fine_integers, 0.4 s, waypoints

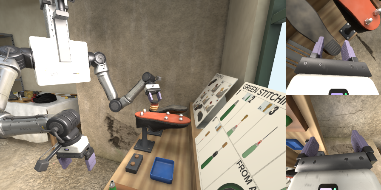R 576 -95 102, 2 14 -99, -79 -61 -10, 94. L 480 414 237, 64 -26 -72, -38 -93 0, 51. Base. Camera 1036 -186 456, -73 64 -23, 66 75 0
57611,-9459,10164,-26988,13168,737,9400,48033,41422,23719,27387,-5375,11053,5118,0,0,0

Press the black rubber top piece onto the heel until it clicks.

57568,-9451,10162,-26994,13166,741,9400,48015,41410,23408,27391,-5371,11052,3947,-17,-5,0
